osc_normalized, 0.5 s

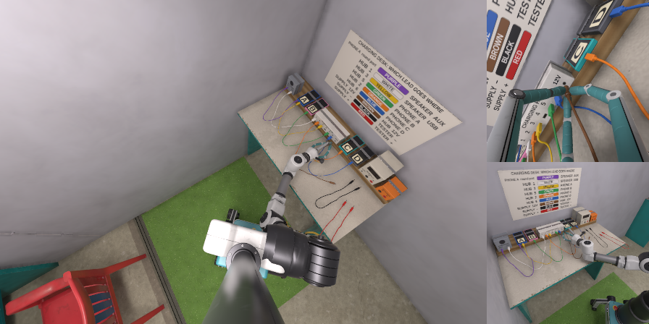R 676 -370 60, 70 -68 -24, -17 17 -97, 6, tips 0 -10 199, 8 5 199, -8 4 199. Base. Camera 30 9 1142, 35 9 -93, 24 -97 0

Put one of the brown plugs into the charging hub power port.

[0.063, -0.060, -0.021, 0.002, 0.002, 0.164, 1.00, 0.000, 0.000, 0.000, 0.000, 0.000, 0.000, 0.000, 0.000, 0.000, 0.000, 0.000, 0.000]
